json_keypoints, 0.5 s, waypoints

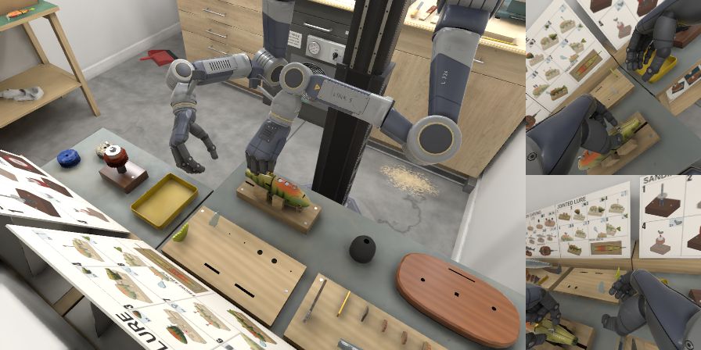R 481 -181 986, 0 74 -67, 100 0 0, 38, tips 15 20 124, 21 73 125, 4 73 125, -13 74 121, -28 76 110. L 414 -61 973, -4 0 -100, -99 10 4, 6, tips 15 -31 125, 15 -61 126, 6 -44 73, -10 -40 66, -22 -40 59. Base. Camera 878 237 1569, -56 -35 -75, -55 84 2
{"right": {"points": [481.1, -270.0, 1066.3, 452.2, -180.5, 986.2, 510.4, -180.6, 986.2], "thumb": [14.8, 20.1, 124.2], "index": [21.3, 73.0, 125.5], "middle": [4.1, 73.4, 125.2], "ring": [-12.6, 73.7, 121.5], "little": [-28.0, 75.8, 109.7]}, "left": {"points": [419.4, -60.9, 1093.2, 401.2, -59.7, 973.8, 427.5, -62.3, 972.7], "thumb": [14.9, -31.3, 124.8], "index": [15.3, -61.5, 125.8], "middle": [6.1, -44.2, 73.4], "ring": [-10.0, -40.2, 65.7], "little": [-22.0, -39.5, 58.7]}, "base": [0.0, 0.0, 0.000]}

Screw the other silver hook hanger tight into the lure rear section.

{"right": {"points": [481.6, -270.7, 1066.1, 452.5, -181.2, 986.1, 511.0, -181.3, 986.1], "thumb": [14.8, 19.6, 124.2], "middle": [3.8, 73.4, 125.3], "ring": [-12.4, 72.9, 121.4], "little": [-27.9, 75.9, 109.7]}, "left": {"points": [412.9, -61.0, 1091.4, 400.4, -63.0, 971.4, 425.9, -58.7, 971.5], "thumb": [14.9, -31.5, 124.8], "index": [15.2, -61.4, 125.7], "middle": [6.1, -43.2, 74.0], "little": [-21.0, -39.6, 59.6]}, "base": [-0.2, -0.2, 0.000]}
